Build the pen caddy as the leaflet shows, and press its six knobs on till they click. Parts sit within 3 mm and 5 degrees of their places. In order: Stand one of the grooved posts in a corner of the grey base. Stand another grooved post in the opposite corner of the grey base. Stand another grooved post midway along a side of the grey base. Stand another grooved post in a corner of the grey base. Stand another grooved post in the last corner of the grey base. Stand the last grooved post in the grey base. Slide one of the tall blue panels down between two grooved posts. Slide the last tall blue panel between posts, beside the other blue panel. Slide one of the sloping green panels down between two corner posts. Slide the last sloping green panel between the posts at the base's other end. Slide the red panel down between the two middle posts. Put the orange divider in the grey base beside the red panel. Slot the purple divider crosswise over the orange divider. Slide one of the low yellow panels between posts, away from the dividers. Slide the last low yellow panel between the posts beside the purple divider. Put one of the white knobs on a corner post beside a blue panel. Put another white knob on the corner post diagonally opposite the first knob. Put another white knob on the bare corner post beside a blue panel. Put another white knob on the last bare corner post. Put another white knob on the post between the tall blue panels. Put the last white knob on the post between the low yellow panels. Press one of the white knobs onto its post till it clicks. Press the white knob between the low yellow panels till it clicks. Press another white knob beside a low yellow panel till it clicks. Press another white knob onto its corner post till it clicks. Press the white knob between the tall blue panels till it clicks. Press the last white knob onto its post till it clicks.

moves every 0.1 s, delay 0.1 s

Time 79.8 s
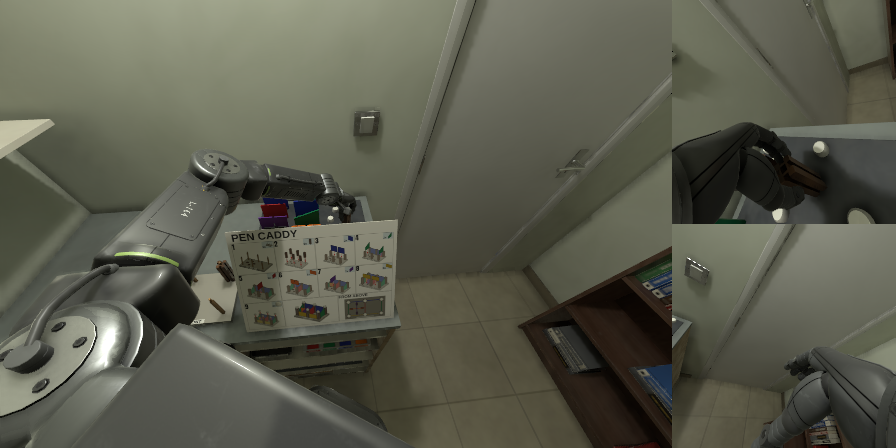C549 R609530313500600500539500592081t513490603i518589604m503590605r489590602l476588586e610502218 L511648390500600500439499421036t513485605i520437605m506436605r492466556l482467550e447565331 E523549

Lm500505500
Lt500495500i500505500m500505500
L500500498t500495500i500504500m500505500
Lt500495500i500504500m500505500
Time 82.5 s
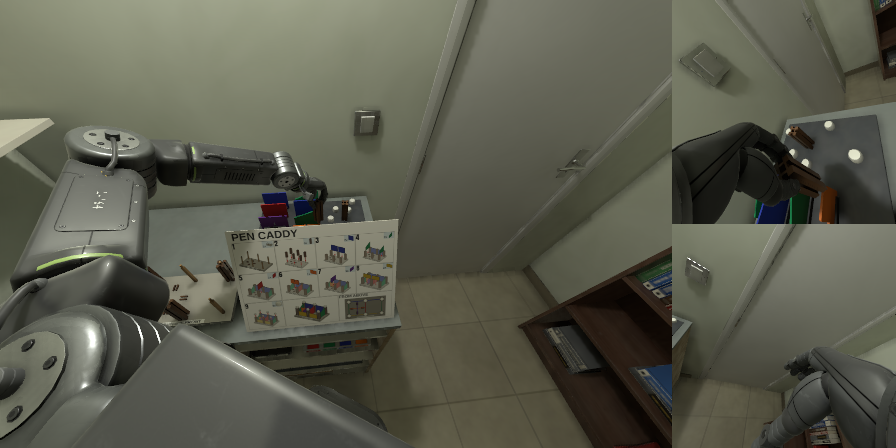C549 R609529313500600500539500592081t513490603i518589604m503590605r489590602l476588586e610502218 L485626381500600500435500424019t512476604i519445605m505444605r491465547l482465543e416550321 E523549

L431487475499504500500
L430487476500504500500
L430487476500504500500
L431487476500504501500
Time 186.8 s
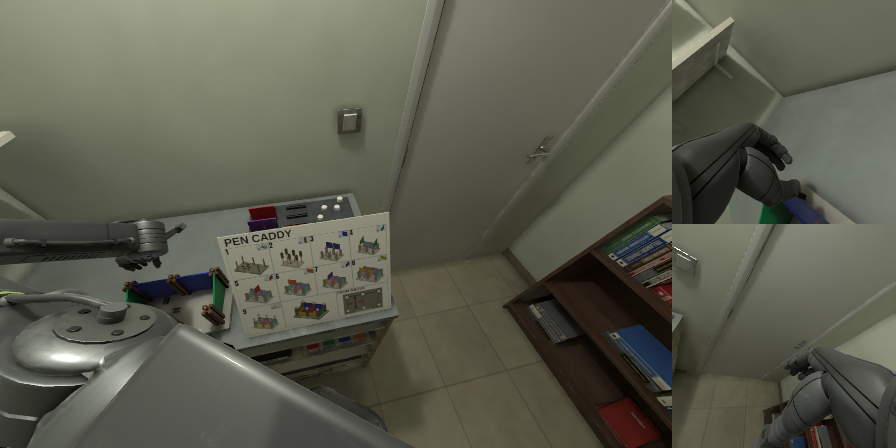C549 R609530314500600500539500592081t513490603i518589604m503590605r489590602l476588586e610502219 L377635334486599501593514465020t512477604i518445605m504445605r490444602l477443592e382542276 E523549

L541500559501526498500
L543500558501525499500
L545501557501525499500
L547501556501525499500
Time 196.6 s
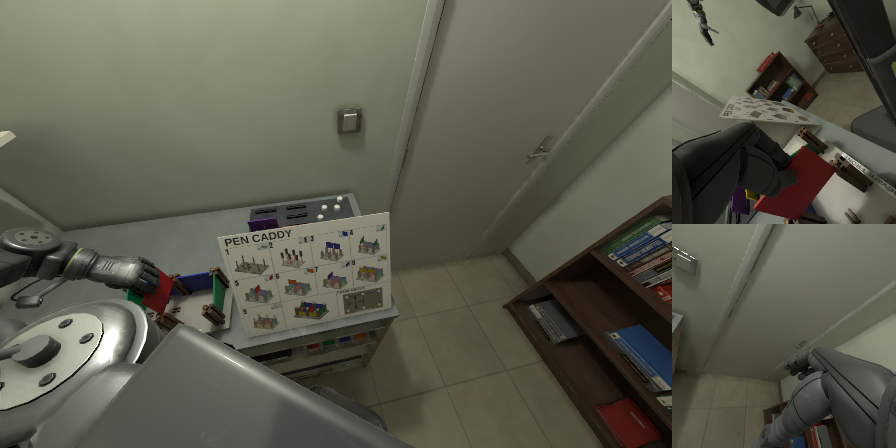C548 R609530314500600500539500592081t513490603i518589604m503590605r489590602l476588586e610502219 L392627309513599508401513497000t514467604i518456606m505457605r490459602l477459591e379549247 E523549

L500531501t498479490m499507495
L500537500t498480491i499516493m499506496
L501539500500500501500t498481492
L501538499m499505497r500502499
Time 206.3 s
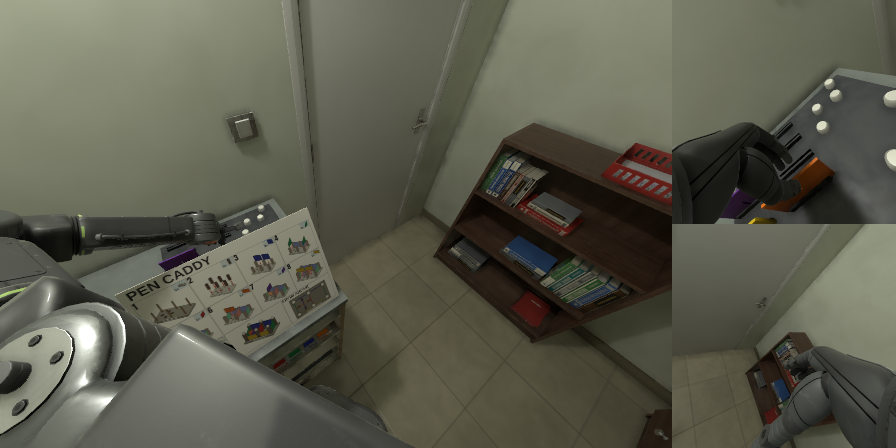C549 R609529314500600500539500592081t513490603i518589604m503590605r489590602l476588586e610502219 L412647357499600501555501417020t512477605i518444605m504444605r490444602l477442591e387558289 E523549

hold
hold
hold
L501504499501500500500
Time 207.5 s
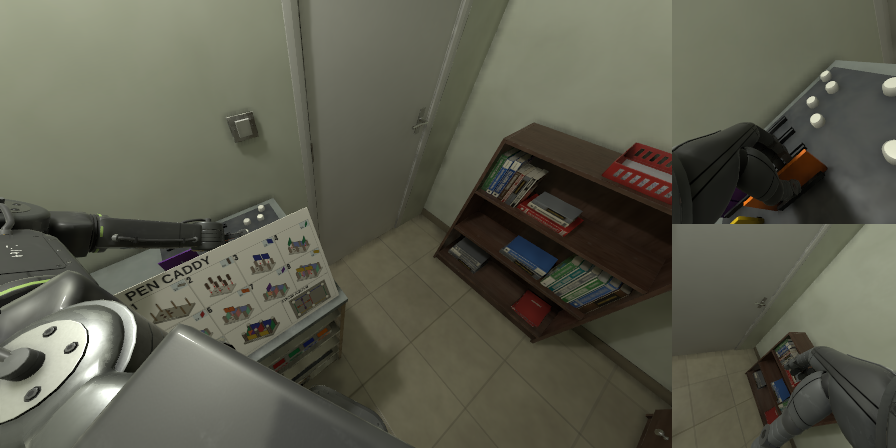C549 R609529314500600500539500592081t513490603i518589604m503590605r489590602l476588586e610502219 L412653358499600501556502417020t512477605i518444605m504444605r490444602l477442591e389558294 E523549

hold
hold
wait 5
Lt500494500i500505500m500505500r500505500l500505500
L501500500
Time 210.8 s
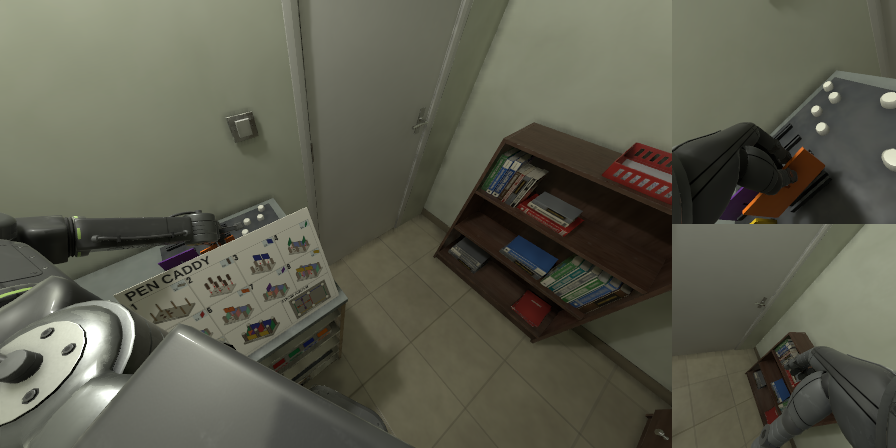C549 R609529314500600500539500592081t513490603i518589604m503590605r489590602l476588586e610502218 L413643356499600502553502415000t514466604i519455605m503456604r490458602l478459591e386558288 E523549

L507442481501512501500
L506453483501511501500
L504468488501508501500
hold
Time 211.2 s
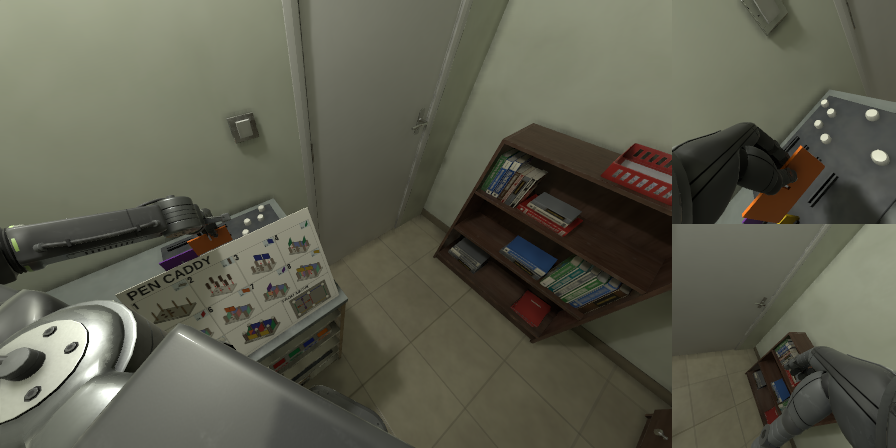C548 R609529314500600500539500592081t513490603i518589604m503590605r489590602l476588586e610502219 L415625352499600503542504409000t514465604i517454606m504456605r490458602l477458591e381555274 E523549

L501493497
hold
hold
hold
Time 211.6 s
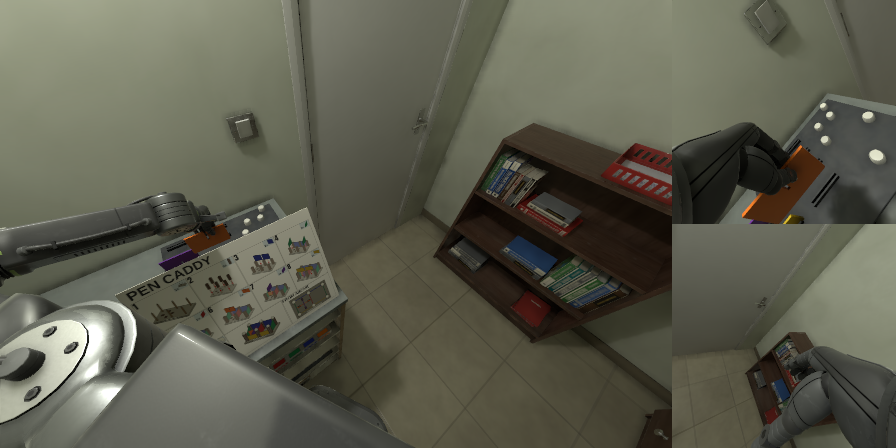C549 R609529314500600500539500592081t513490603i518589604m503590605r489590602l476588586e610502219 L415623350498600504539504408000t514465604i517454606m504456605r490458602l477458591e380555270 E523549

Lt501471484
R500498498 L500497499
R500496498e500497501 L500495499e500498500
Re500496501 Le500497500
hold
R501499498
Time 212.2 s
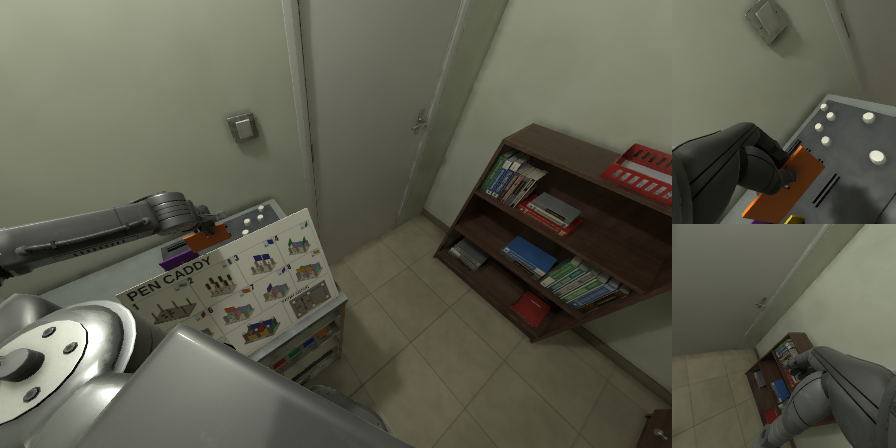C548 R609529314500600500539500592081t513490603i518589604m503590605r489590602l476588586e610502219 L415622351498600504539504408000t513465604i517454606m504456605r490458602l477458591e380555270 E523549

hold
hold
B500500502
B498502513
B495505530
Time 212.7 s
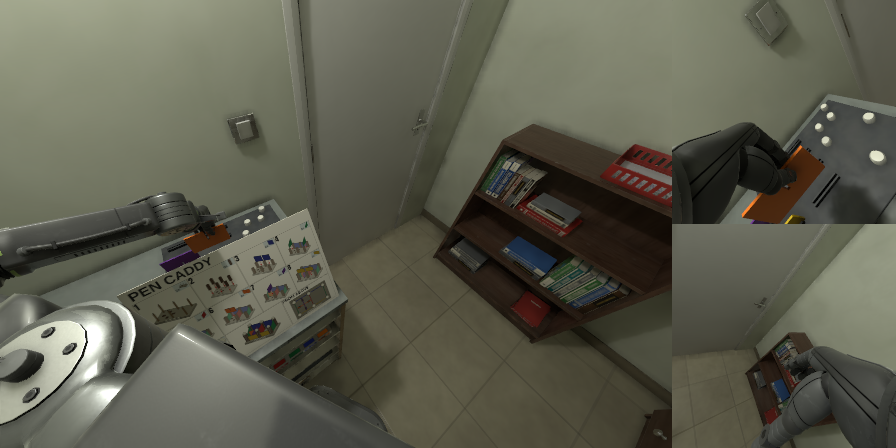C548 R609529314500600500539500592081t513490603i518589604m503590605r489590602l476588586e610502219 L415623351498600504539504408000t513465604i517454606m504456605r490458602l477458591e380555270 E523549

Lt500472484m500505498 B492507547
B490508558
B489509564
B489509563
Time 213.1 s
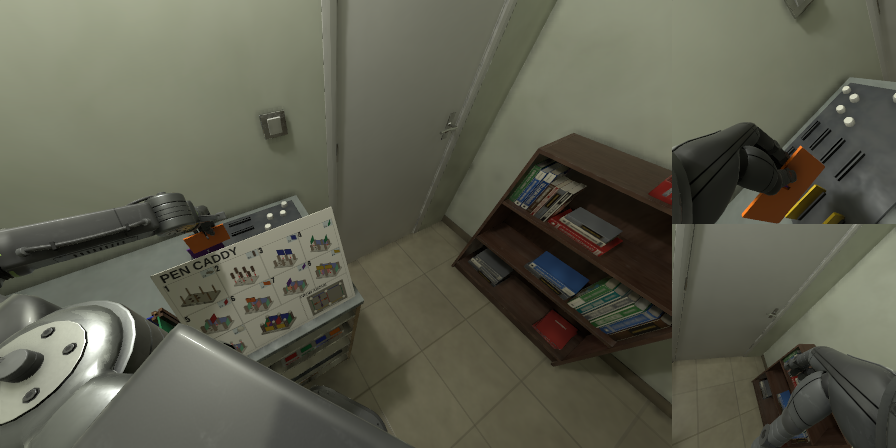C549 R609529313500600500539500592081t513490603i518589604m503590605r489590602l476588586e609502218 L415623350498600503539504408000t513465604i517454606m504456605r490458602l477458591e379555270 E523549

B490508556
B492506543
B496504525
B498502512
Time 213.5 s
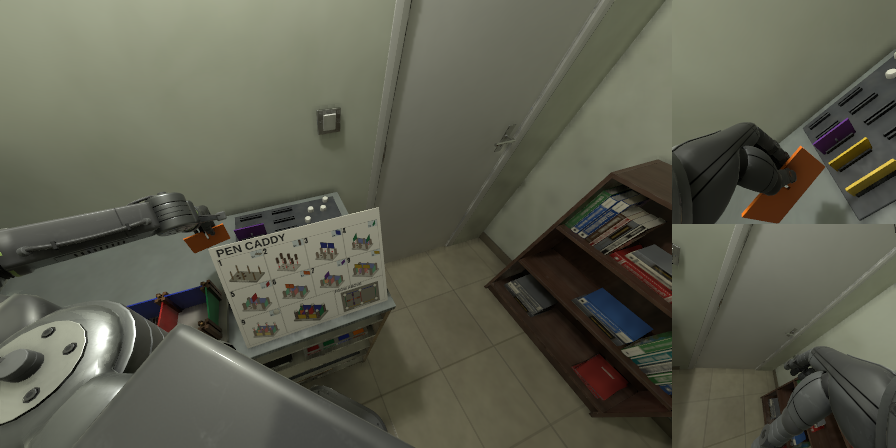C548 R610529314500600500539500592081t513490603i518589604m503590605r489590602l476588586e611502219 L415623351498600504539504408000t513465604i517454606m504456605r490458602l477458591e381555270 E523549

B498503516
B496506532
B494510549
B493512560
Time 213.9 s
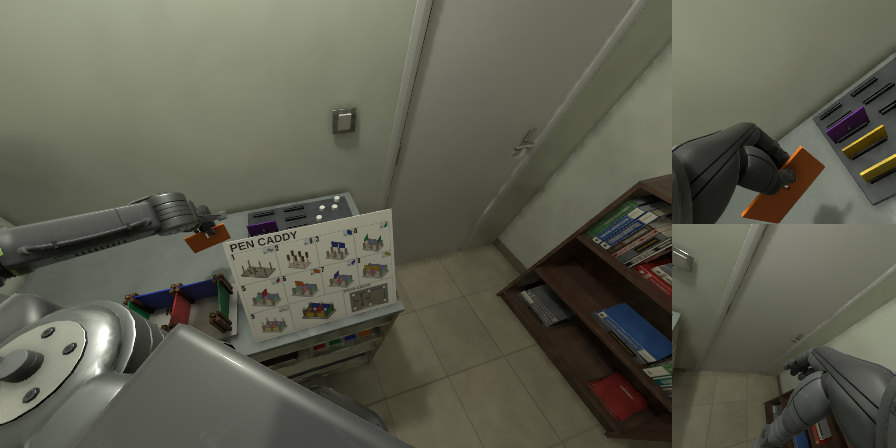C548 R609530314499600500539500592081t513490603i518589604m503590605r489590602l476588586e608502219 L414622351498600503539504408000t513465604i517454606m504456605r490458602l477458591e378555271 E523549

B492512564
B492512562
B493510552
B496507538
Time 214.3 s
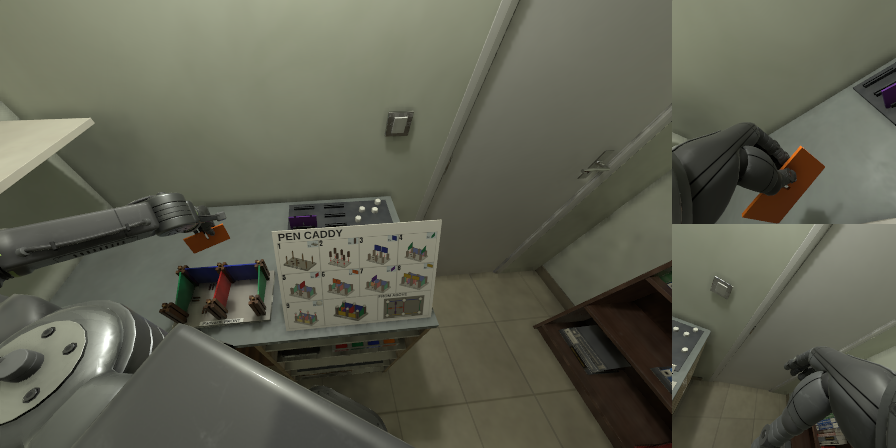C549 R609529314500600500539500592081t513490603i518589604m503590605r489590602l476588586e611502218 L415623350498600503539504408000t513465604i517454606m504456605r490458602l477458591e381555270 E523549

B498503519
Lt499472484i499519490
hold
hold
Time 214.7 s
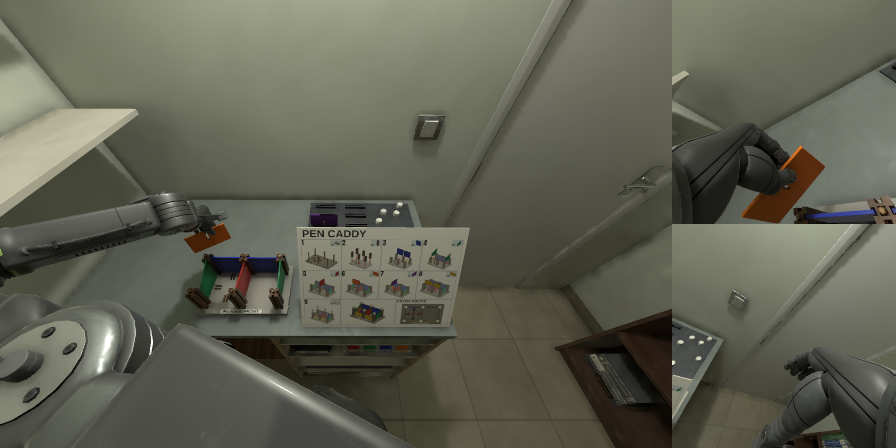C548 R610529314500600500539500592081t513490603i518589604m503590605r489590602l476588586e611502219 L416623351498600504539504408000t513465604i517454606m504456605r490458602l477458591e381555271 E523549

hold
R497498498
hold
hold
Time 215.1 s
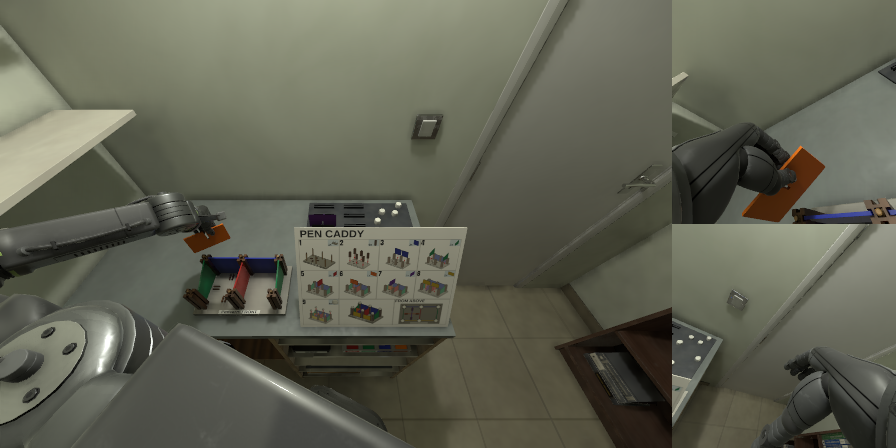C548 R609529314500600500539500592081t513490603i518589604m503590605r489590602l476588586e610502219 L415623351498600504539504408000t513465604i518454605m504455605r490458602l477458591e380555270 E523549

hold
L503498495500503500500
L504498490501506500500
L505497482502511500500
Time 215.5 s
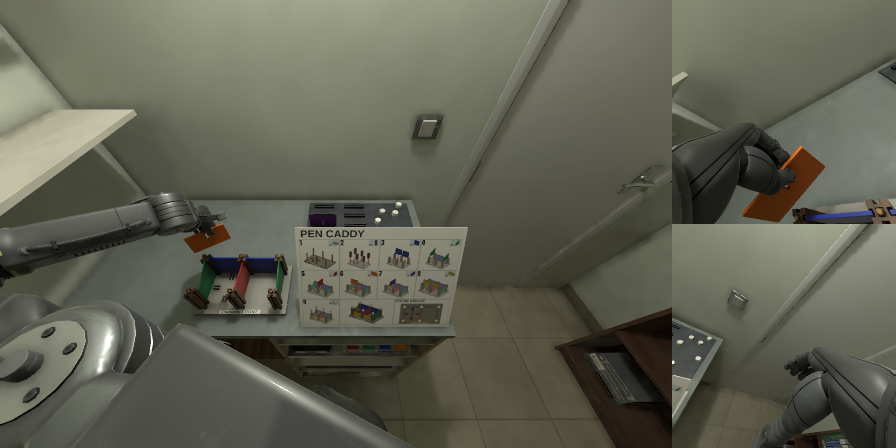C548 R609529314500600500539500592081t513490603i518589604m503590605r489590602l476588586e610502219 L415623350498600503539504408000t513465604i518454605m504455605r490458602l477458591e380555270 E523549

L507496476502516500500
L509495471502519500500
L510495469502521500500
L511495468502522500500
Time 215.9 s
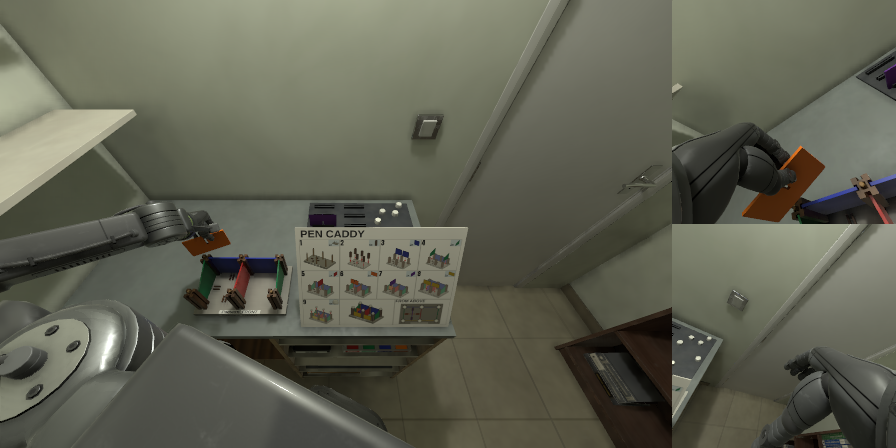C548 R609529314500600500539500592081t513490603i518589604m503590605r489590602l476588586e610502219 L417622344499600506524506403000t513465604i518454605m504455605r490458602l477458591e379554262 E523549

L511495468502522500500
L511496469502522500500
L510499470503521500500
L507510476502516500500e502495481
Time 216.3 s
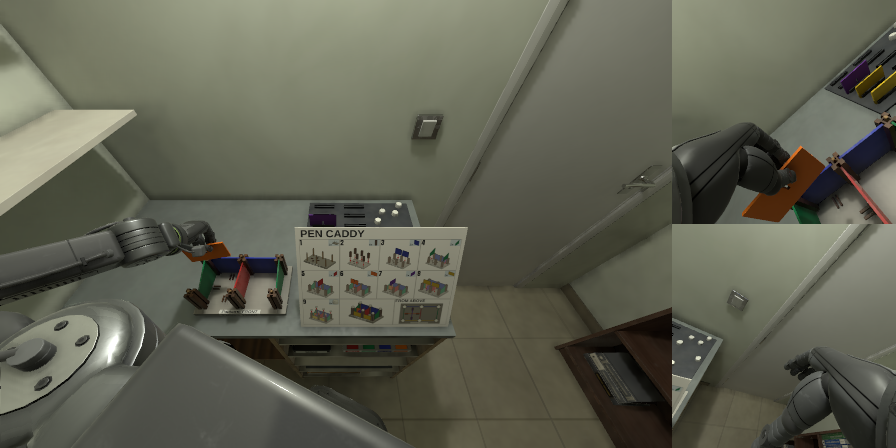C548 R609529314500600500539500592081t513490603i518589604m503590605r489590602l476588586e610502219 L421621334500600508499508400000t513465604i518454605m504455605r490458602l477458591e379550251 E523549

L504520484501510500500e501507492
L502525492
L501523497500502500500
L500515498
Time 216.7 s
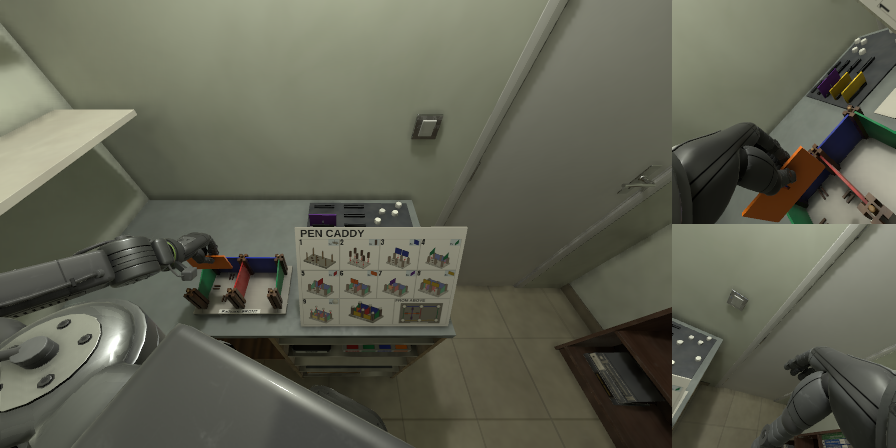C548 R609529314500600500539500592081t513490603i518589604m503590605r489590602l476588586e610502220 L422625329501599510485510402000t513465604i518454605m504455605r490458602l477458591e379550247 E523549

Lt499473485l501501500
hold
hold
hold
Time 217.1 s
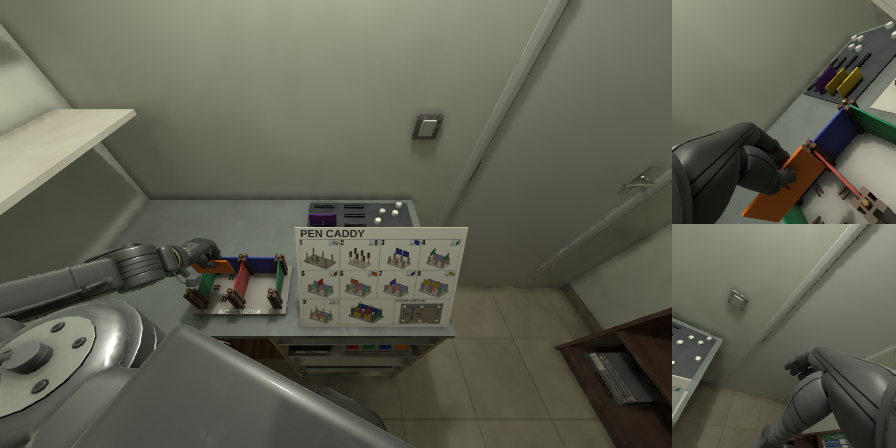C548 R609529314500600500539500592081t513490603i518589604m503590605r489590602l476588586e610502219 L423629328501599510484510402000t513465604i518454605m504455605r490458602l477459592e379552247 E523549

hold
L500504500498501500500
L500509500496502499500
L500516500496502499500
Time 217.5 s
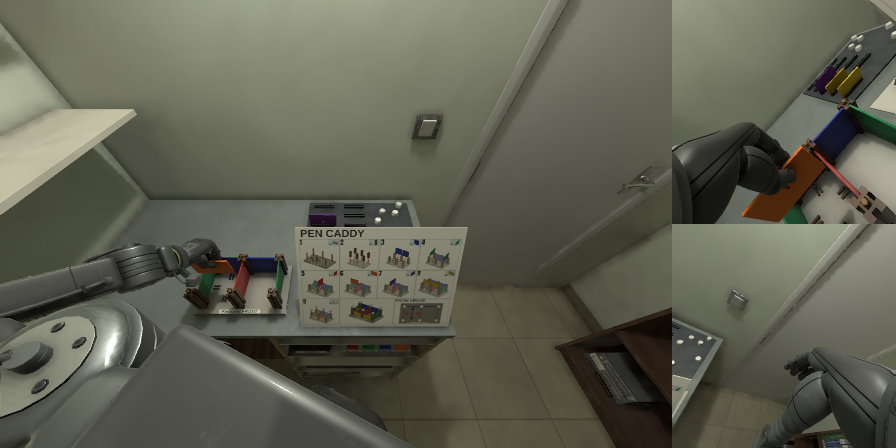C548 R609529314500600500539500592081t513490603i518589604m503590605r489590602l476588586e610502219 L423629328501600510484510402000t513465604i518454605m504455605r490458602l477459592e379552248 E523549

L500522500
L500526499498500500500
L500528499498500500500
L500528498
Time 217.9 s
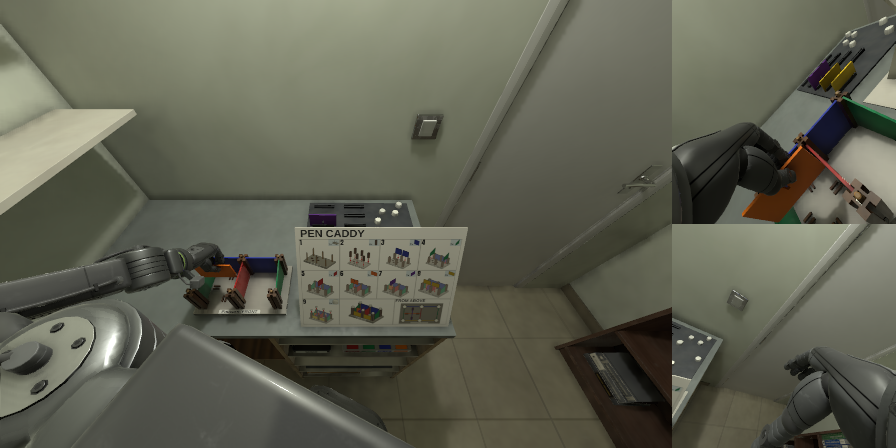C548 R609529314500600500539500592081t513490603i518589604m503590605r489590602l476588586e610502219 L423636328502600506483506402000t513465604i518454605m504455605r490458602l477459592e379554252 E523549

L500529499498501499500
L500527499
L500525499498501499500
L499520499
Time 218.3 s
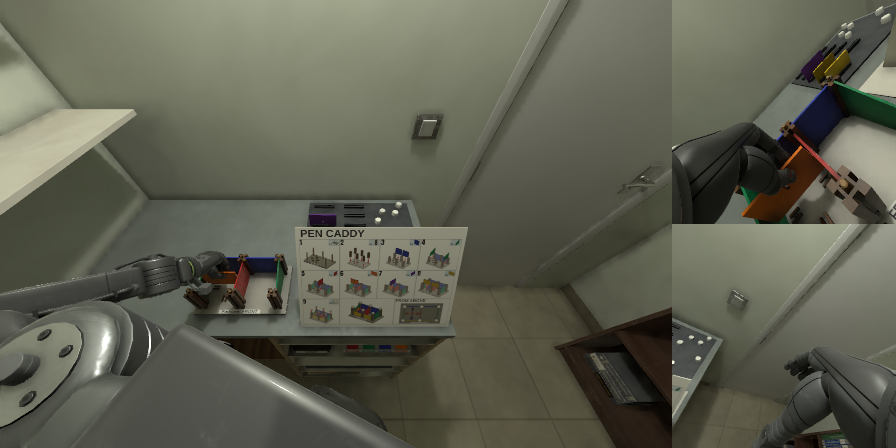C548 R609529314500600500539500592081t513490603i518589604m503590605r489590602l476588586e610502219 L423646329503600503482504402000t513465604i518454605m504455605r490458602l477459592e379559257 E523549

L500515498
L500509498l499501500
hold
hold
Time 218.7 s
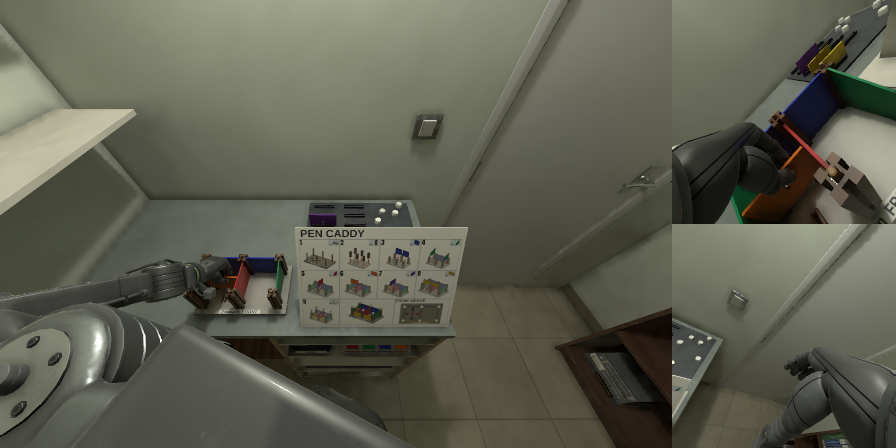C548 R609529314500600500539500592081t513490603i518589604m503590605r489590602l476588586e610502219 L422651328503600502482503402000t513466604i518454605m504455605r490458602l477459592e379561259 E523549

hold
L500501499
hold
L500501499501500500500
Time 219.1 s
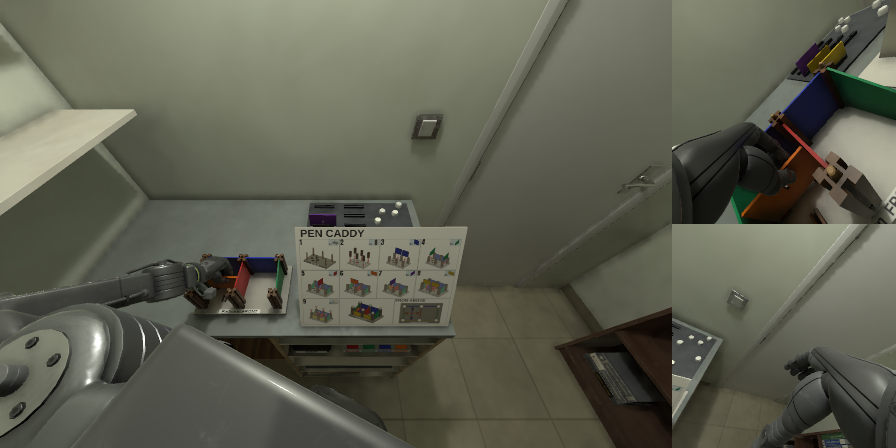C548 R609529314500600500539500592081t513490603i518589604m503590605r489590602l476588586e610502220 L422651329503600503482503402000t512466604i518454605m504455605r490458602l476459592e379562259 E523549

L500500499502501500500t499473486m500504498l501500500
L500500499503501500500
L500500499504501500500
L499500500506501500500e501507490
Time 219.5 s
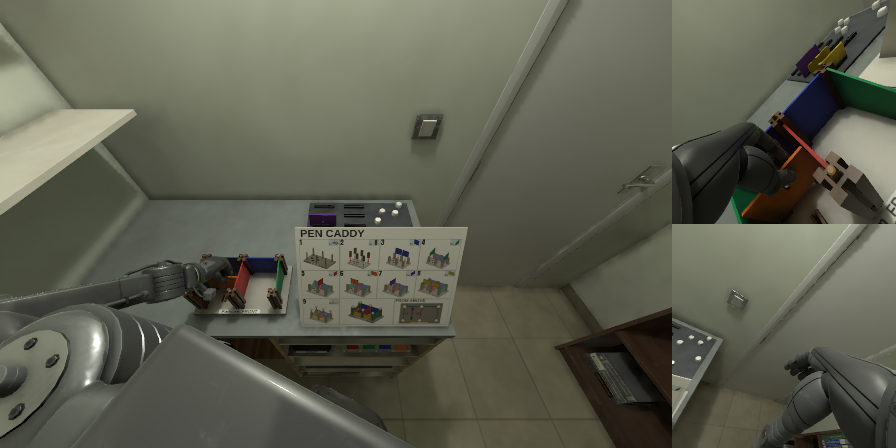C548 R609529314500600500539500592081t513490603i518589604m503590605r489590602l476588586e610502219 L422651329503600504481505402000t512466604i518454605m504455605r490458602l476459592e379562258 E523549

L499500499507501500500l501501499e501503496
L499500499508501500500e500497501
L500500498508501500500e499492507
Le499489512
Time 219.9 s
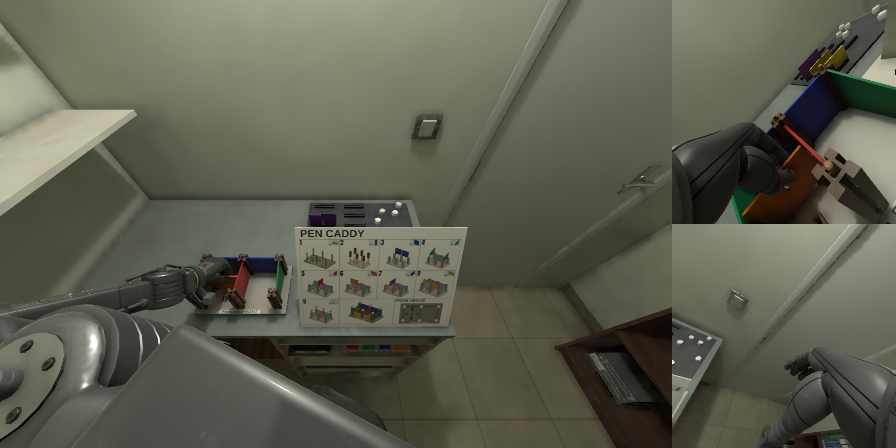C548 R609529314500600500539500592081t513490603i518589604m503590605r489590602l476588586e610502219 L422651329503599511480511403000t512466604i518454605m504456605r490458602l477459592e379563256 E523549

L500501498500501500500
L501501499495499500500
L501502499492497501500e501483528
L502502499492496501500
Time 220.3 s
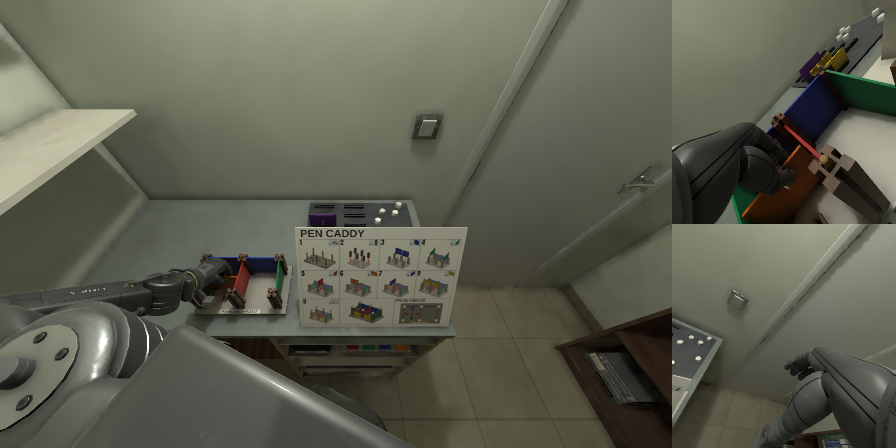C548 R609529314500600500539500592081t513490603i518589604m503590605r489590602l476588586e610502219 L422652329503599513480513403000t513465604i518454605m504455605r490458602l477459591e379559261 E523549

hold
hold
L500499498499500501500
L500499498
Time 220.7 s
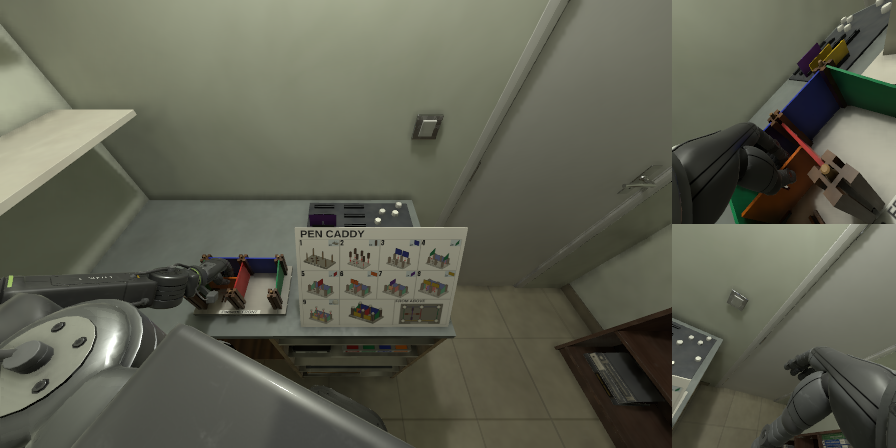C549 R609529314500600500539500592081t513490603i518589604m503590605r489590602l476588586e610502219 L423653328502600506483506402000t512466604i518454605m504455605r490458602l477459591e379556267 E523549

hold
hold
L500501499t498475487i498518491r501503499l501502499
L500502499t497477489i499517492m500503499e501500505
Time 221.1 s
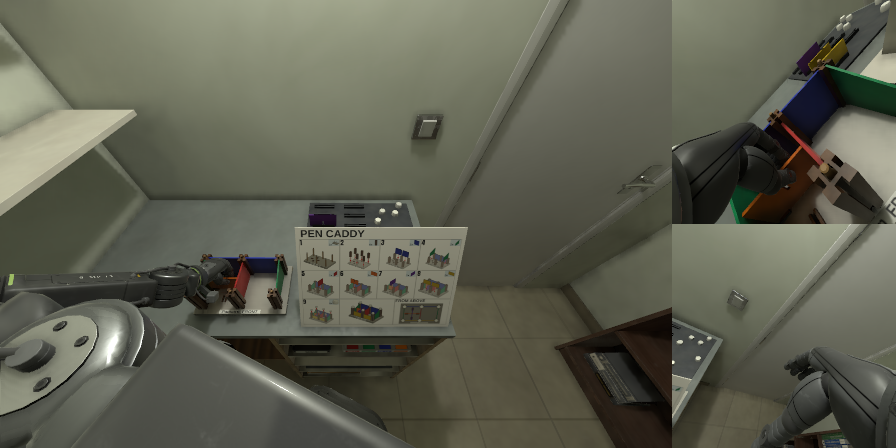C548 R609529314500600500539500592081t513490603i518589604m503590605r489590602l476588586e610502219 L423653328502600505483506402000t512466604i518454605m504455605r490458602l477459591e380556268 E523549

Lt497479490i498516493m500502499l501501500e501499506
Lt497480491i498515493r500502499
Lt497481491
Li496511495m500501499
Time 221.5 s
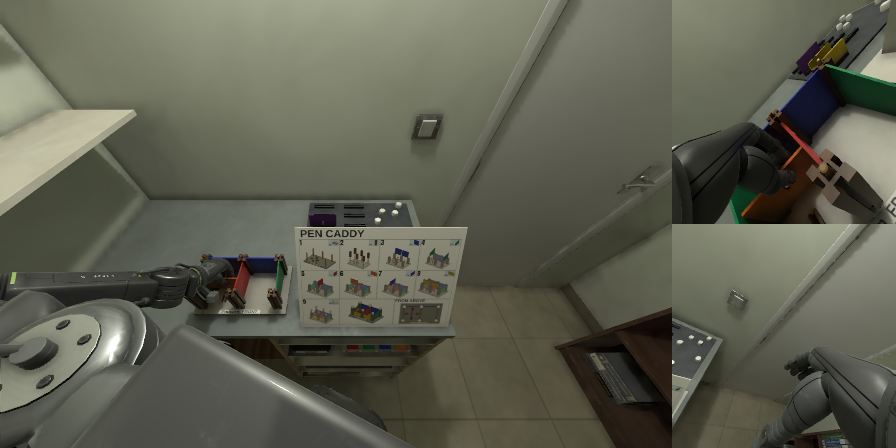C548 R609529314500600500539500592081t513490603i518589604m503590605r489590602l476588586e610502219 L422653329501600506483506402000t512466604i521454606m504455605r490458602l477459591e380555269 E523549

Li494510496l500499500
Lt497481492
Lt498491497i498506498m500501500r500501499
L500500499t501501501i502502500r500501500l501501500
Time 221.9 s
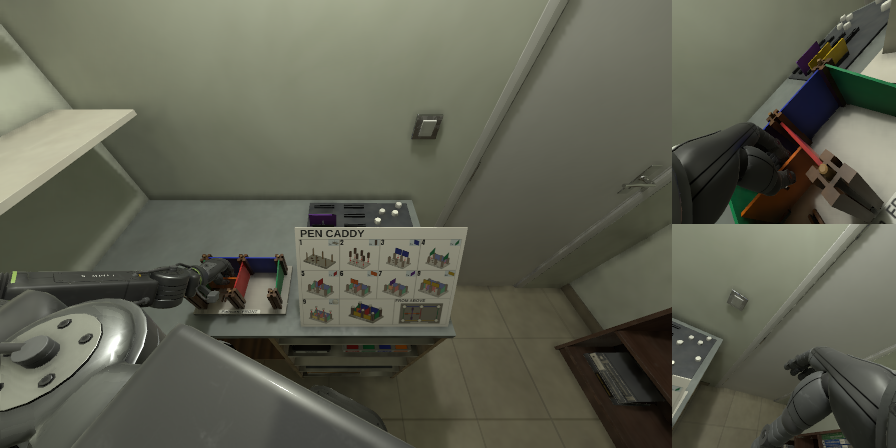C548 R609529314500600500539500592081t513490603i518589604m503590605r489590602l476588586e610502219 L423653329502600506483506402000t511466604i520453606m504455605r490457602l477458592e380555269 E523549

L500499499t501502501i503500500m500500499r500500499l501500500
Lt501502500i502499500m500499500r500499500l500499500
Lt500502499i502498499m500497500r500497500l500498500
Lt500502499i501497499m500497500r500496500l500496500
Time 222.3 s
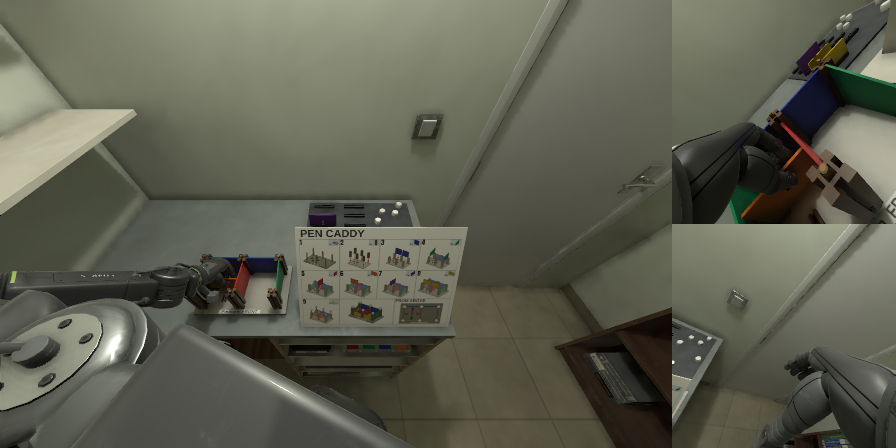C548 R609529314500600500539500592081t513490603i518589604m503590605r489590602l476588586e610502219 L423653328502600505483506402003t512469605i522453606m504455604r490457601l478459591e380555269 E523549

L500495499t500508499i500492499m500491500r500491500l499487501e499495501
L500487499t500507500i498492500r500490500l499489500e498491497
Re500499500 L501476500i496495500r500491501l500492500e499485492
L503465501l500494500
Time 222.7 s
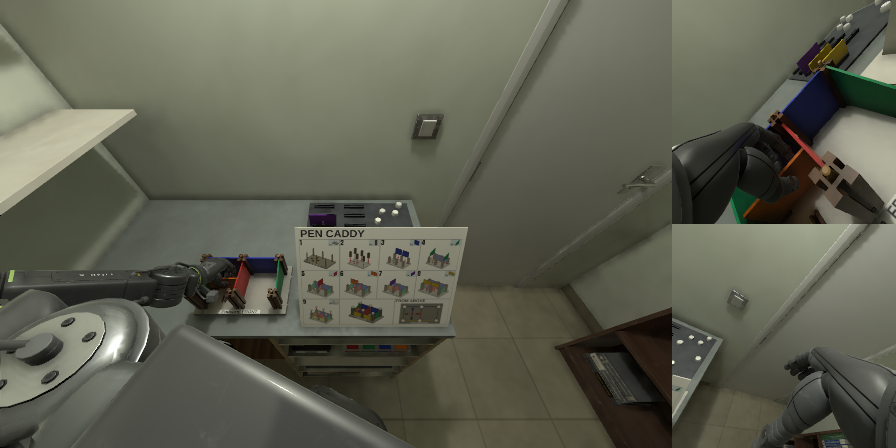C548 R609529314500600500539500592081t513490603i518589604m503590605r489590602l476588586e610502219 L423652328502600505483506402015t512475604i522446605m503447605r489449602l477449592e380554269 E523549

L509461507i497500500
L518462516500499500500i498500500r500499500
L527468524m500499500
L533475529499498500500
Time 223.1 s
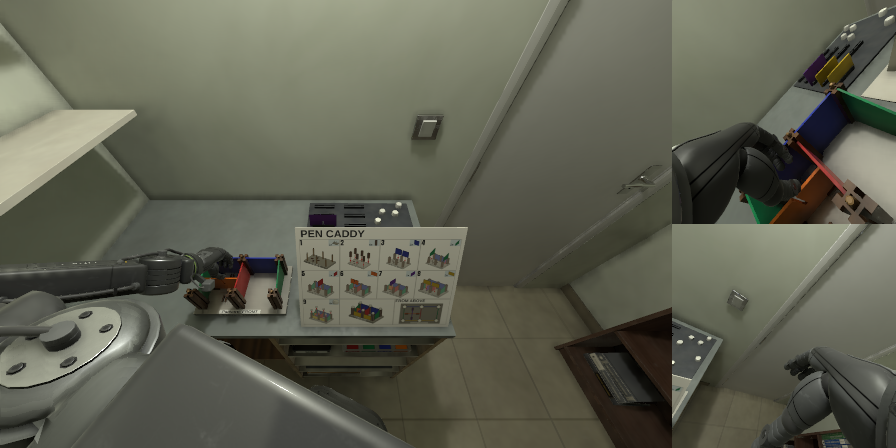C548 R609529314500600500539500592081t513490603i518589604m503590605r489590602l476588586e610502219 L425640331502600505483506402020t512477604i518444605m503445605r490444602l477443592e380548266 E523549

L532482528
L526487522
L518491514
hold
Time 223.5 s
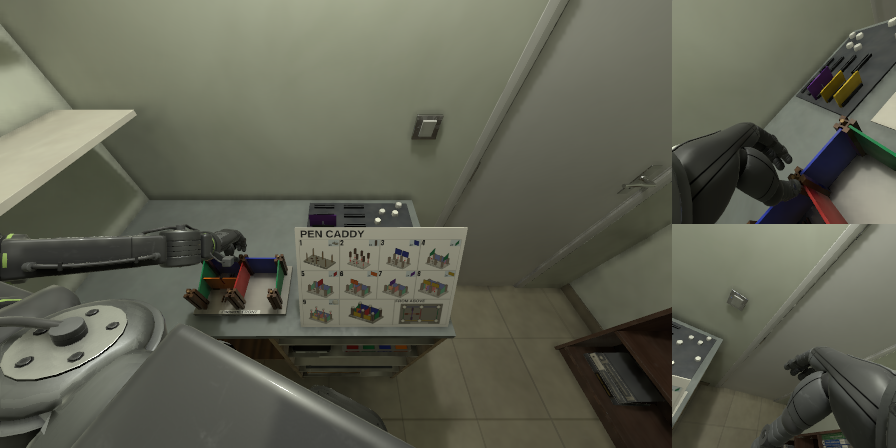C549 R609529314500600500539500592081t513490603i518589604m503590605r489590602l476588586e610502219 L435634340501600504485504401020t512477604i518444605m503444605r489444602l477443592e381550274 E523549

L504497502
hold
hold
hold
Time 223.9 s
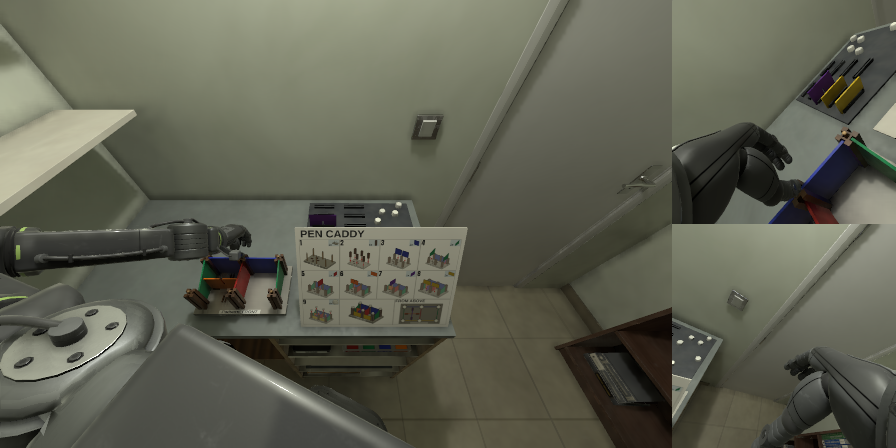C548 R609529314500600500539500592081t513490603i518589604m503590605r489590602l476588586e610502219 L437632342501600504485505401020t512477604i518444605m503444605r489444602l477443592e382550277 E523549

hold
hold
hold
L499500498
hold
